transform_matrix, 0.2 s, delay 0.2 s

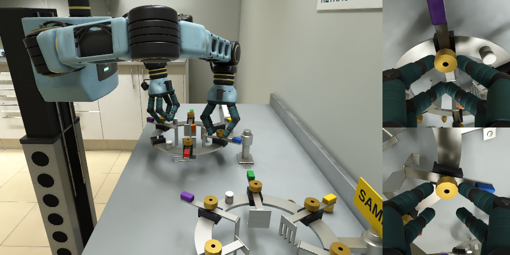R 470 -140 137, -6 -24 -97, 97 -26 0, 28, tips 19 -22 131, 19 21 131, -19 21 131, -19 -23 131. L 300 -25 133, 15 -16 -98, 64 77 -2, 19, tips 19 17 130, 19 -18 131, -19 -6 126, -19 5 126. Base. Camera 408 -861 452, -3 92 -39, 100 3 0
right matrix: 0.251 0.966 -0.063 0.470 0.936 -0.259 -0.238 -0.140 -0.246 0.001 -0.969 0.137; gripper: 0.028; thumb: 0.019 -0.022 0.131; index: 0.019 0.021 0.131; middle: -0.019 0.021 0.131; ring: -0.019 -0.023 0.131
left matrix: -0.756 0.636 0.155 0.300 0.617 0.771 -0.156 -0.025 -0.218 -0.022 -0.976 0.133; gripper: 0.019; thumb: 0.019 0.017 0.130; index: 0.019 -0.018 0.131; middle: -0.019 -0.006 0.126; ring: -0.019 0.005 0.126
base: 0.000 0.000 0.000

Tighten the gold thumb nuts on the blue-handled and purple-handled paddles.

right matrix: -0.134 0.990 0.036 0.476 0.961 0.139 -0.239 -0.141 -0.242 0.002 -0.970 0.135; gripper: 0.017; thumb: 0.019 -0.014 0.130; index: 0.019 0.015 0.129; middle: -0.019 0.012 0.130; ring: -0.019 -0.013 0.130
left matrix: -0.756 0.636 0.155 0.300 0.617 0.772 -0.156 -0.025 -0.218 -0.022 -0.976 0.132; gripper: 0.004; thumb: 0.019 -0.004 0.121; index: 0.018 0.017 0.111; middle: -0.019 0.013 0.115; ring: -0.019 -0.015 0.114
